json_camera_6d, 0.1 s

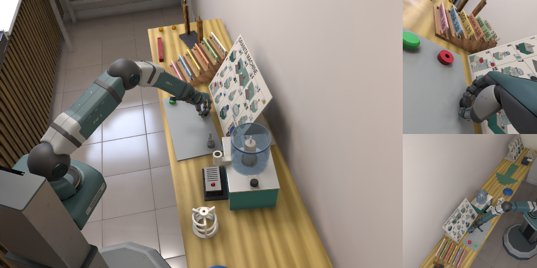R 15 -100 1621, 17 71 68, 49 -66 56, 22, tips 15 26 124, 24 63 125, 7 64 125. Base. Camera 1954, -6 -67 -74
{"arm": {"position": [0.015, -0.100, 1.621], "rotation": [-0.854, -0.239, 0.463, 0.492, -0.662, 0.565], "gripper": 0.022, "thumb": [0.015, 0.026, 0.124], "index": [0.024, 0.063, 0.125], "middle": [0.007, 0.064, 0.125]}, "base": [0.000, 0.000, 0.000]}

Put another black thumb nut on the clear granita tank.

{"arm": {"position": [0.015, -0.100, 1.621], "rotation": [-0.852, -0.241, 0.465, 0.495, -0.662, 0.563], "gripper": 0.007, "thumb": [0.016, 0.035, 0.122], "index": [0.023, 0.061, 0.124], "middle": [0.007, 0.062, 0.124]}, "base": [0.000, 0.000, 0.000]}
